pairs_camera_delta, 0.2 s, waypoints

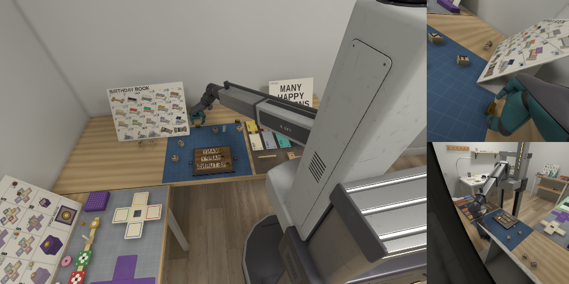R -95 -114 1244, 7 75 66, -99 -1 12, 20, tips 15 21 122, 15 75 123, 7 36 87, -9 32 78, -18 32 71. Base. Camera 848, -8 -69 -72

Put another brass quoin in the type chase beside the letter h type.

position x=+0 y=+6 z=+6 rotation rx=-0.1 ry=+0.1 rz=+0.3 grip=-9 thumb thumb_x=+0 thumb_y=+5 thumb_z=+0 index index_x=+0 index_y=-7 index_z=+0 middle middle_x=+0 middle_y=+0 middle_z=+0 ring ring_x=+0 ring_y=+0 ring_z=-1 little little_x=+1 little_y=+1 little_z=+0 | base forward=+0 left=+0 turn_left=+0.0
